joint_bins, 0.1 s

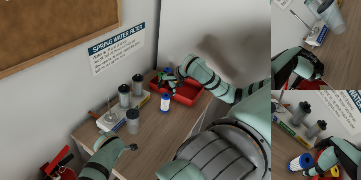R joints 36 13 -31 118 55 -129 81, 450 -50 130, 1 0 -100, 98 19 1, 66, tips 13 0 105, 18 78 105, 3 78 105. L joints 6 73 -29 131 47 -65 70, 368 303 38, 0 0 -100, -99 14 0, 21, tips 12 -22 104, 17 -56 105, 3 -55 105. Torso joints 281. Base. Camera -13 420 670, 65 -42 -64, -55 -84 -1

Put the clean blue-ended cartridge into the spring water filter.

124 133 122 124 120 146 121 196 128 130 128 128 125 128 128 126 128 128 128 128 128 128 128 128 18 128 128 128 128 128 128 128 128 128 128 128 128 128
